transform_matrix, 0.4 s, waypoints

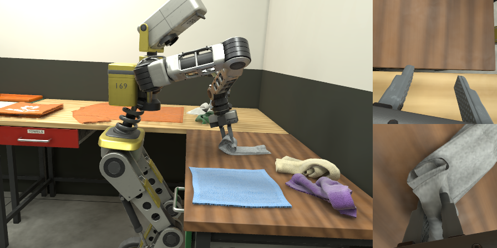R 368 -80 845, 29 -9 -95, 91 -27 31, 15. L 368 291 919, -10 -46 -88, -98 22 0, 55. Base. Camera 135 -1266 1184, 5 97 -22, 100 -4 5
right matrix: 0.287 0.912 0.293 0.368 0.958 -0.272 -0.091 -0.080 -0.003 0.307 -0.952 0.845; gripper: 0.015
left matrix: -0.197 -0.975 -0.101 0.368 -0.861 0.222 -0.459 0.291 0.470 -0.004 -0.883 0.919; gripper: 0.055
base: 0.000 0.000 0.000

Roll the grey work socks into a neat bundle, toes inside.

right matrix: 0.208 0.974 0.096 0.340 0.978 -0.206 -0.022 -0.086 -0.002 0.098 -0.995 0.868; gripper: 0.013
left matrix: -0.197 -0.975 -0.100 0.368 -0.861 0.221 -0.458 0.291 0.469 -0.004 -0.883 0.919
